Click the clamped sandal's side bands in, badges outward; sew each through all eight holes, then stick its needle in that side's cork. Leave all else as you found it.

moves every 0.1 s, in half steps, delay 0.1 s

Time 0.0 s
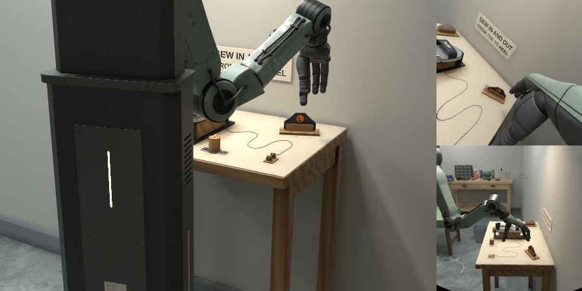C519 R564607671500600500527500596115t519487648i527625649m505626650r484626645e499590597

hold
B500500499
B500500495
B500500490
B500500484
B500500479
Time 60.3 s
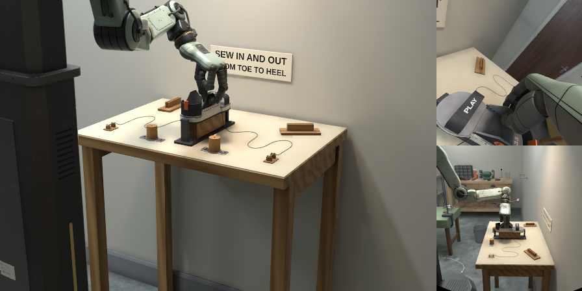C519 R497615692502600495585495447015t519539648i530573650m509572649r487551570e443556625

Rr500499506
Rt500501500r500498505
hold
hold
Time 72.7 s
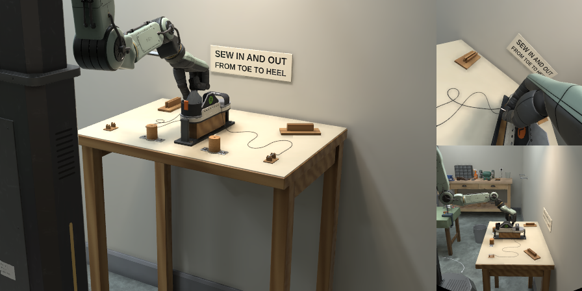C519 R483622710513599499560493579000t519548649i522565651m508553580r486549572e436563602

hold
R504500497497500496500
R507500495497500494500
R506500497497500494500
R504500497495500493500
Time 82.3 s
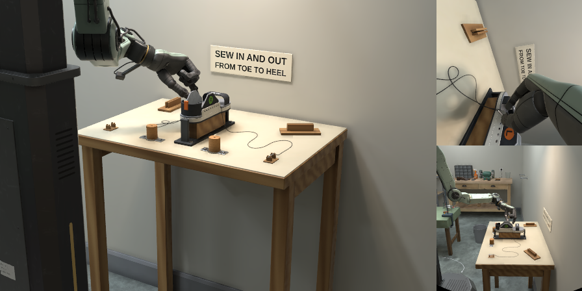C519 R483617710564571471553486583003t519540649i521572650m508553590r486548579e432561615

hold
hold
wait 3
R505490498508500511500
R509480496514498524500t500501500i500498500
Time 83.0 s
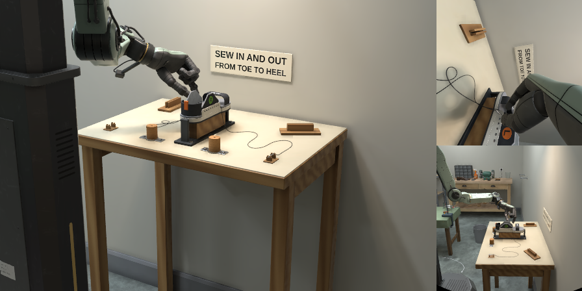C519 R483616710564571471554486583003t519540649i521572650m508553590r486548579e432561615

R511478492519498528500t500502500
R512478491520498529500m500500498r500500499
R511478492519496531500t500502500i500499500m499500500r500500501
R512478495518496530500i500498500m500500499r500500499
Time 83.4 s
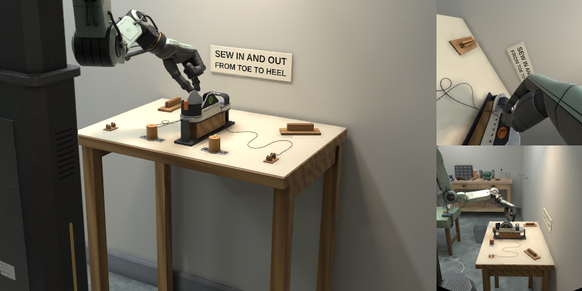C519 R484611709545588483555487582000t519542649i521570650m508553589r486548579e434562607

R512480495519498528500i500499500m500500501r500500501
R512480495520498529500
R512480491520498529500
R515480490519498528500
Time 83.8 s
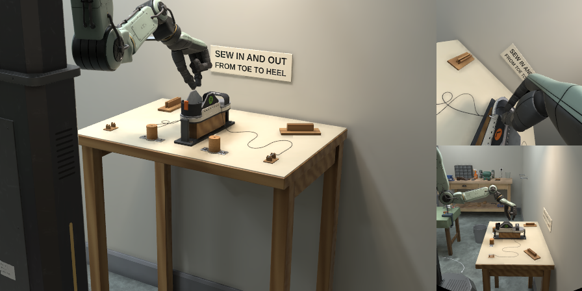C519 R486608709527596495556488582000t519543649i522569650m508553589r486548580e435563601

R517486489518496530500
R522492489519496531500
R532506483519498528500
R539520478516498525500
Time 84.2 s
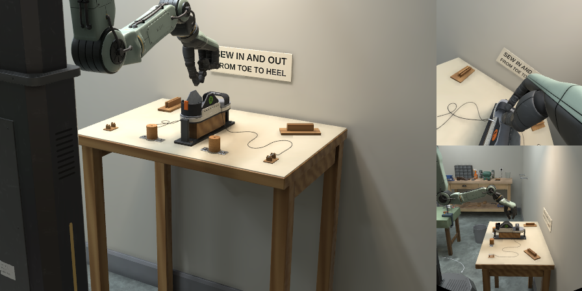C519 R489605707501599512557490582000t519543649i522569650m508553589r486548580e436564598

R525538484512498516500
R506548494505500507500
R495548502
R494538503
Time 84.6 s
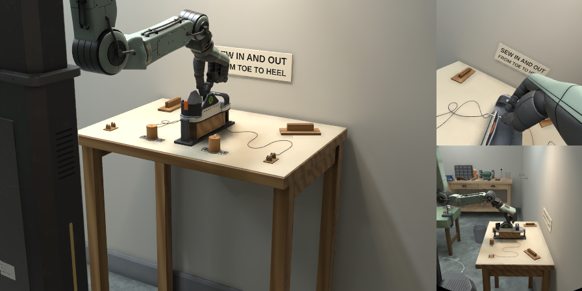C519 R493613705490598518557491582000t519543649i522569650m508553589r486548580e437564596

R494530503
R495522502
R497512501
hold
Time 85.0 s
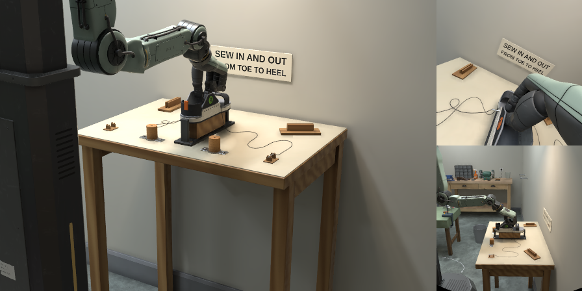C519 R492619705490598518557491582000t519543649i522569650m508553589r486548580e437564596

hold
hold
hold
hold
hold
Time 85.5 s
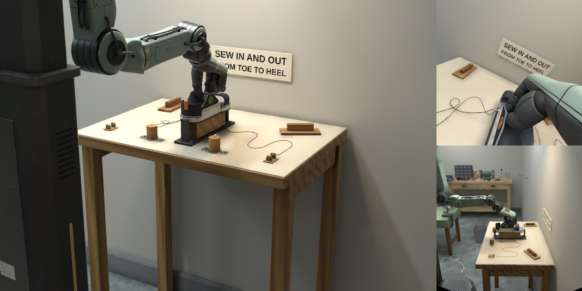C519 R492619705491598518557490582000t519543649i522569650m508553589r486548580e437564596

hold
R499500502
R499502502
R500504500
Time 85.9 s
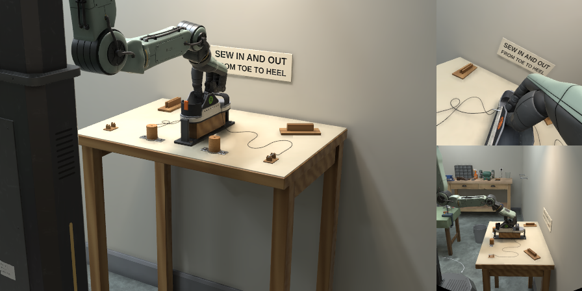C519 R492619705491598518557490582000t519543649i522569650m508553589r486548580e437564596

hold
hold
Rt500501500i500498500
Rt500504500i500495500
hold
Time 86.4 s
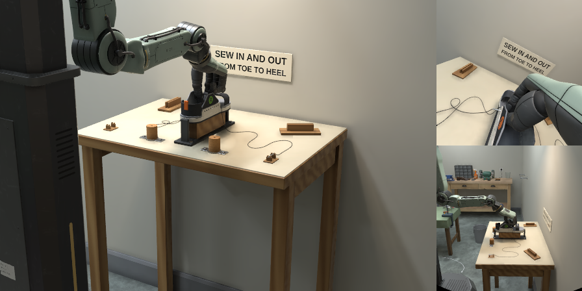C519 R492620705491598518557491582000t519543649i522568650m508553589r486548580e437564596

Rt500505500i501495500
Rt500504500
Rt500502499i500497499r500500499
Rt500502499i500496499m500500498r500500498
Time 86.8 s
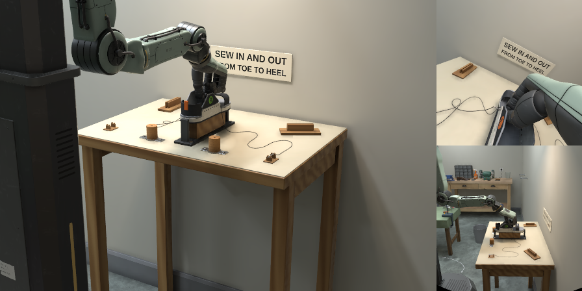C519 R492620705491598518557491582000t519548649i522564651m508553589r486548580e437564596

Rt500502499m500500497r500500497
Rm500500497
Rr500500498
Rm500500499
Rm500500499
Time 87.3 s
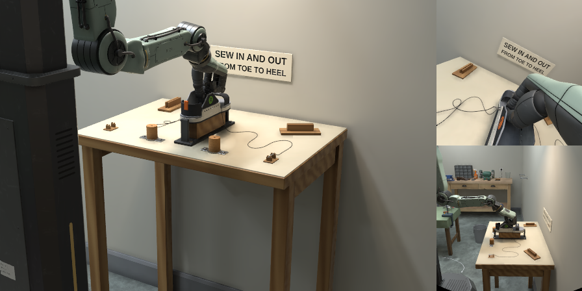C519 R492620705491598518557490582000t519550648i522562650m508553586r486548576e437564596

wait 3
Rt500498500i500502500m500500502r500500501
Rt500495501i499509502m500500504r500500503
Rt500494501i499508501
Ri499509500
Rr500500501
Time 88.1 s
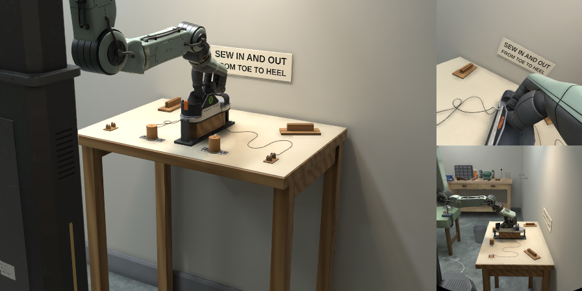C519 R492620705491598518557491582000t519545649i522565651m508553589r486548579e437564596

Ri500503499
Ri500501500
Rt500498500i500499500
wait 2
R501486498
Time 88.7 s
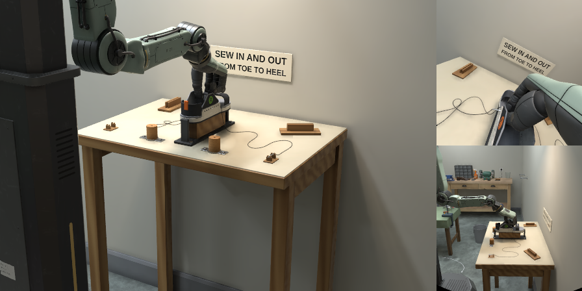C519 R492620705491598518557491582000t519544648i522569650m508553589r486548579e437564596

R504472497
R504460497
R500454500t500498500i499502500
R496452503i499503500
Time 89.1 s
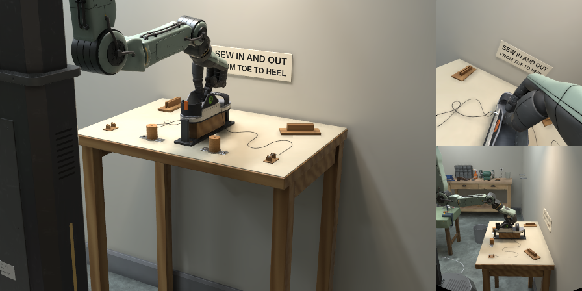C519 R492615705491598518557490582000t519543649i522569650m508553589r486548580e437564596

R495456504
R496474503
hold
hold
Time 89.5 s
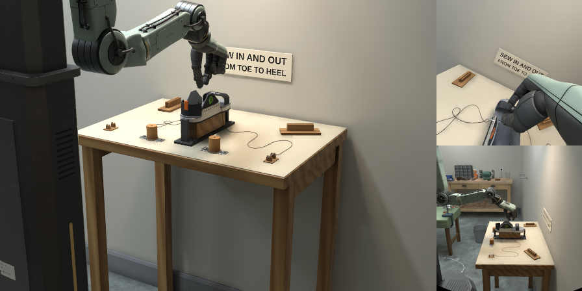C519 R492606705491598518557490581002t519541649i521572650m508553589r486548580e437564596

hold
hold
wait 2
R484498507492506493500
R468498512484512484500
